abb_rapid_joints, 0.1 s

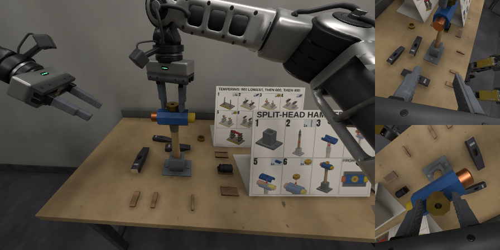R joints 114 16 -91 77 -68 101 -82, 461 -46 296, 0 0 -100, 57 82 0, 48. L joints 75 44 -41 85 113 -100 133, 473 171 302, -5 -71 -70, -100 6 0, 55. Torso joints 330. Base. Head -12 35. Camera 126 -18 461, 80 -17 -57, -21 -98 0
T_ROB_R: MoveAbsJ [114.2,16.5,-90.8,77.4,-68.4,100.8,-82.4], vmax, fine, tool0;
T_ROB_R: g_MoveTo 47.8;
T_ROB_L: MoveAbsJ [75.4,44.0,-40.9,84.5,112.8,-99.6,133.4], vmax, fine, tool0;
T_ROB_L: g_MoveTo 54.5;
Set_torso [330.4];
Set_base [0.0,0.0,0.0];
Set_head [-12.0,35.1];

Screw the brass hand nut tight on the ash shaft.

T_ROB_R: MoveAbsJ [112.5,16.4,-87.9,77.1,-70.4,102.7,-109.8], vmax, fine, tool0;
T_ROB_L: MoveAbsJ [75.5,44.0,-40.9,84.4,112.8,-99.7,133.4], vmax, fine, tool0;
Set_head [-11.9,35.1];
